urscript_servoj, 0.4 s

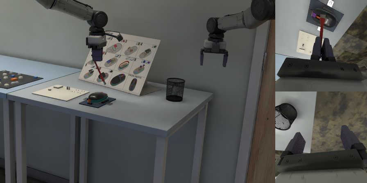R joints -57 7 2 133 5 -76 29, 54 -265 197, 0 0 -100, -43 -90 0, 94. L joints 22 60 -87 126 29 -68 -48, 192 248 198, -3 -4 -100, -81 58 0, 8. Torso joints 701. Base. Camera -1479 734 542, 89 -37 -27, -36 -93 6
servoj([-0.9888, 0.1170, 0.0323, 2.3180, 0.0898, -1.3308, 0.5076]) # right
rq_move(0) # right
servoj([0.3846, 1.0397, -1.5110, 2.2078, 0.5056, -1.1888, -0.8398]) # left
rq_move(234) # left
set_torso([0.701])
set_base([0.000, 0.000, 0.0000])

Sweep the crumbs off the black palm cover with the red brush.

servoj([0.3460, 1.0853, -1.5254, 2.1669, 0.4714, -1.0974, -0.8563]) # left
rq_move(255) # left
